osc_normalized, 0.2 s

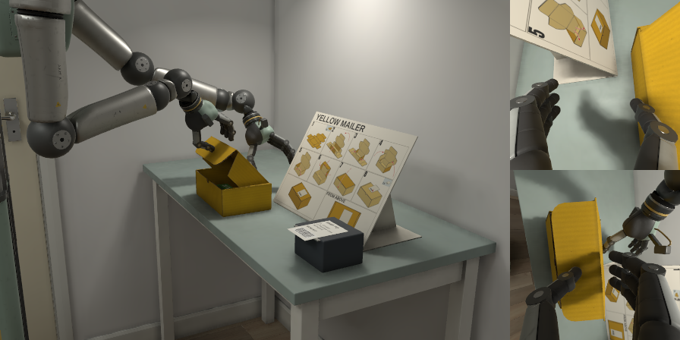R 507 11 197, 56 34 -76, 79 4 61, 41, tips 0 -30 145, 23 29 147, 0 29 147, -23 29 146. L 699 46 94, 23 -56 -80, -96 2 -29, 109, tips 0 64 145, 23 -62 147, 0 -62 147, -23 -63 147. Base. Camera 54 -1443 526, 35 90 -27, 93 -36 0

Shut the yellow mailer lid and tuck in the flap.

[0.022, 0.003, -0.137, -0.006, 0.093, 0.001, 0.32, 0.000, 0.000, 0.000, 0.000, 0.000, 0.000, 0.000, 0.000, 0.000, 0.000, 0.000, 0.000, 0.000, 0.000, 0.000, 0.000, 0.000, 0.000, -0.74, 0.000, 0.000, 0.000, 0.000, 0.000, 0.000, 0.000, 0.000, 0.000, 0.000, 0.000, 0.000, 0.000, 0.000, 0.000]
